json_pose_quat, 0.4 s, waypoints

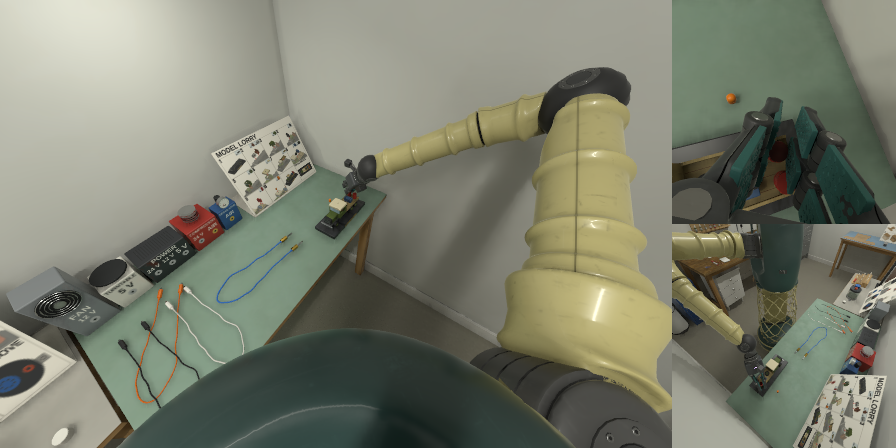R 863 -250 859, 59 13 -80, 21 -98 0, 16. Base. Camera 127 -19 1488, 64 -15 -75, -23 -97 0
{"arm": {"position": [0.863, -0.250, 0.859], "rotation": [0.033, -0.942, -0.102, -0.318], "gripper": 0.016}, "base": [0.000, 0.000, 0.000]}

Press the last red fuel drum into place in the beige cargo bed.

{"arm": {"position": [0.863, -0.249, 0.853], "rotation": [0.033, -0.942, -0.101, -0.318], "gripper": 0.009}}
